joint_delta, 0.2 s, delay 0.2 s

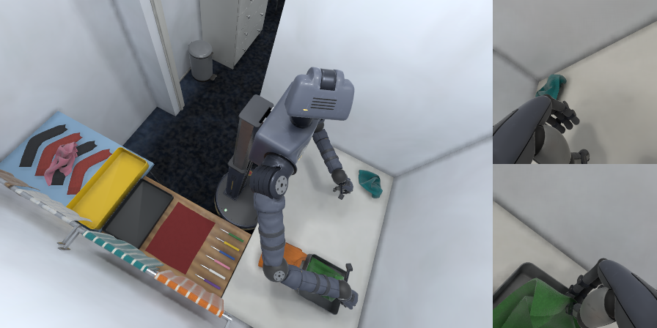R joints 43 41 -55 66 47 -42 21, 648 -335 933, -1 0 -100, 100 6 -1, 1, tips 13 36 124, 22 52 126, 4 52 128, -13 47 122, -28 49 110. L joints 10 21 -42 101 -13 -81 71, 469 154 892, 0 0 -100, -90 -43 0, 40, tips 15 -19 124, 21 -75 125, 4 -74 125, -12 -75 122, -28 -77 109. Torso joints 890. Base. Camera 48 -497 2085, -10 38 -92, 85 51 12

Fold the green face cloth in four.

R516464497432514521465499t510545472i496473485m501482490r500500500l500500500 L500500500500500500500501t500500500i500500500m500500500r500500500l500500500 B500500500
